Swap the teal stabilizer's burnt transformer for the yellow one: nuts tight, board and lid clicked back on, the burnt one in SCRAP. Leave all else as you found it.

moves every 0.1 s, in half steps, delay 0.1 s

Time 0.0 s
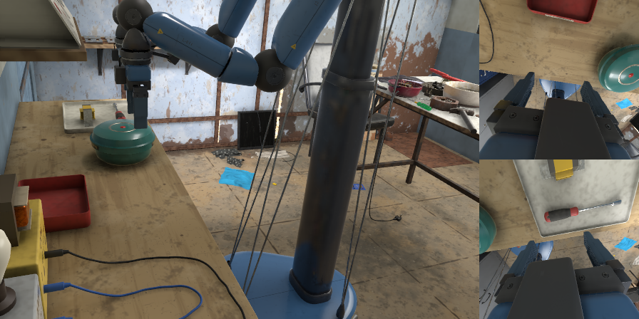C525 R413609611500600500464500593094e492561601 L451592483500600500464500593094e526559492

hold
R501502482496482505500 L494508512501518504500
R500506454491452515500 L485524529503546513500
R501510436490436520500 L481534540502562519500
R502510430489432521500 L479534544503566520500
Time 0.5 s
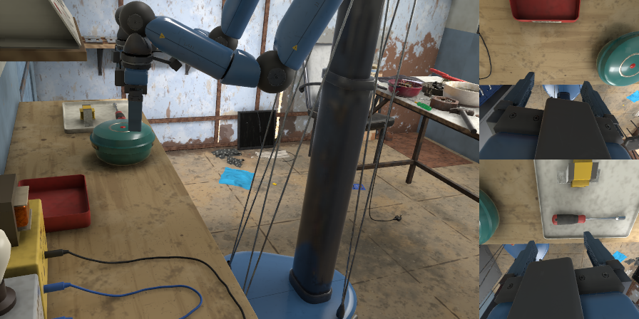C525 R413610605494600495443500582094e495562600 L448596488494600502486497599094e528560493

R502508430487430523500 L477532546503568520500
R502508430487430523500 L479534544503568520500
R502510430487432520500 L480534546503568520500
R502510430487432520500 L480534546503566520500
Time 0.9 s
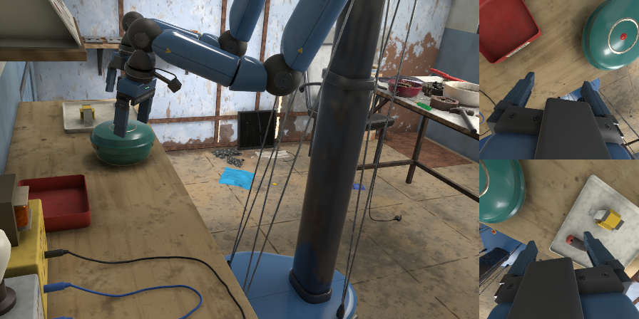C525 R413612589484597480409493542094e502565598 L443604498481598511538497592094e532562495

R505510431487430523500 L480534546503566520500
R506508432487430523500 L480532546503568520500
R507506431487432520500 L481532547503568520500
R507508431487432520500 L483532546505566519500
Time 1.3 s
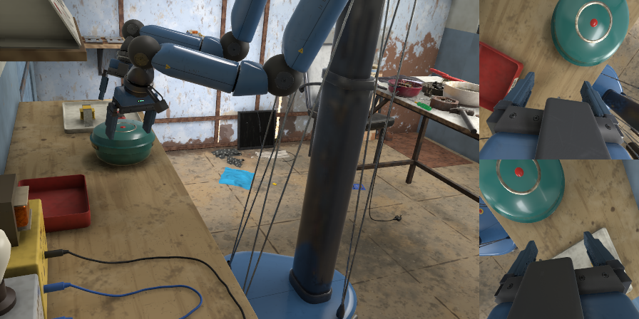C525 R414614573484591462403479491094e504565597 L439611508476594524579505561094e533562496

R505506451491450517500 L487524533504548515500
R501502479496478508500 L494510512501522507500
L500500503
hold
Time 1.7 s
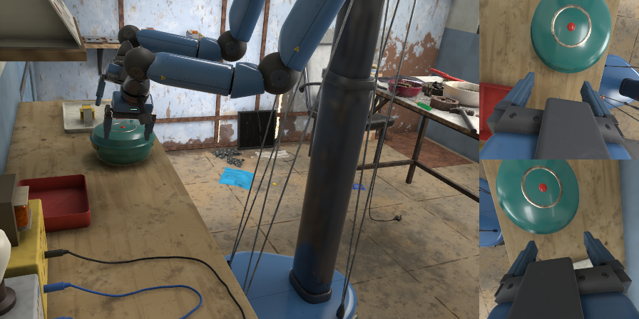C525 R415615565489588453412470464094e502565596 L436616514476591533593511536094e531561496

hold
hold
hold
hold
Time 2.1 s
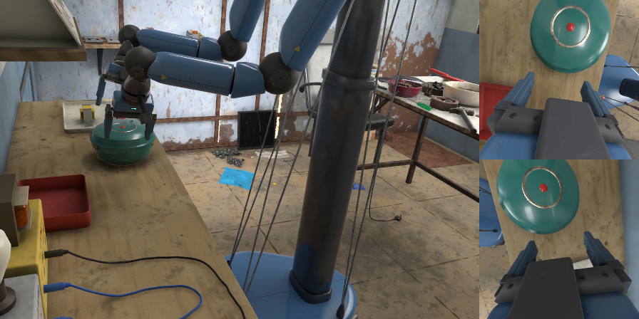C525 R415615565488588453412470465094e502565596 L437615514476591533593511536094e531561496

hold
hold
hold
R506532501506500485500 L504532505506500485500
R510564500512500470500 L505564509512498470500
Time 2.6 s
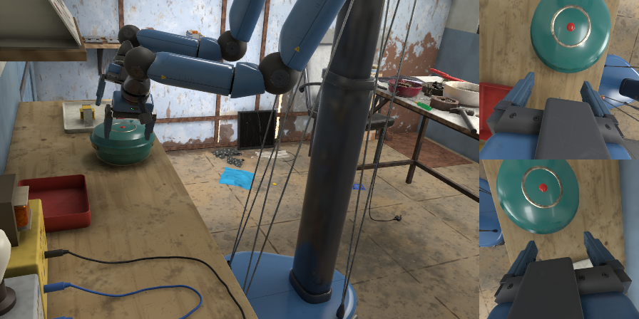C525 R415615565488588453411470465094e502565596 L437615514476592533592511536094e531561496

R508562494511500471500 L501560512512498473500
R505546491507500482500 L497544512507500482500
R507530489504500492500 L497530512
R510516490 L498516514
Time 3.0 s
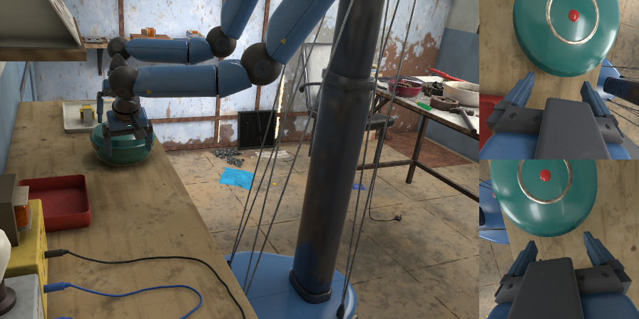C525 R417628564505591460408489463094e493562594 L437628516493592539592491537094e519556495

R508506494 L502506509500500500500
hold
hold
hold
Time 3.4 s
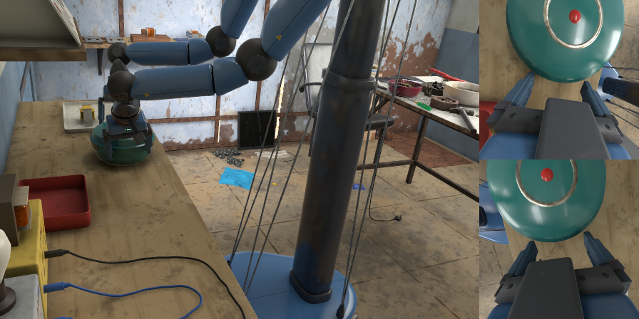C525 R418630562506592460408490463094e493561594 L437630518494592540592490537094e517554496

R497500500
hold
R502498496 L501498504
R505498491 L499498511
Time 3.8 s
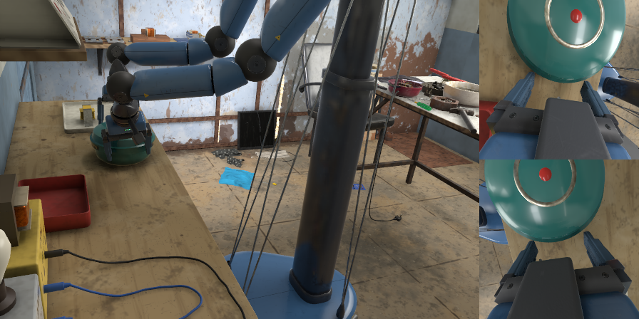C525 R418631562506592460408490463094e493561593 L436630518494592540592490537094e517554496

R507498487 L495498514
R506500485 L494500515
R507500482 L492500519
R508500478 L490498523
